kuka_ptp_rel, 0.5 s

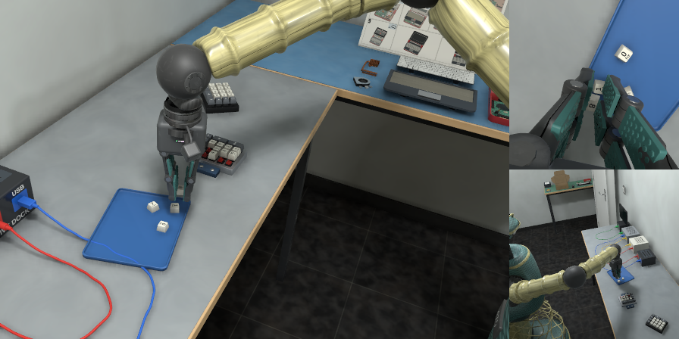R joints 119 23 61 95 -63 -72 -59, 765 -5 73, 0 1 -100, 87 50 1, 13. Torso joints 485. Camera 339 600 670, 34 -73 -60, -87 -48 10

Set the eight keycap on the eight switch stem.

PTP_REL {A1 1.29, A2 8.06, A3 -4.55, A4 -2.51, A5 -0.06, A6 -1.06, A7 4.55}
GRIP(9.8)
